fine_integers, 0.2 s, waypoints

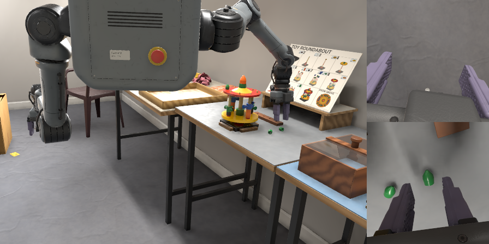R 434 -617 861, -16 -5 -99, 31 -95 0, 39. L 479 454 754, 21 11 -97, 1 -99 -11, 94. Base. Camera -931 -58 1300, 94 -8 -32, -7 -100 4
43364,-61704,86052,30675,4798,-2626,3933,47901,45394,75434,-30111,4,-3240,9400,0,0,0

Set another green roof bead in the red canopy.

43124,-61849,81837,30735,4727,-2570,3933,47899,45384,75434,-30116,4,-3243,9400,15,-12,0
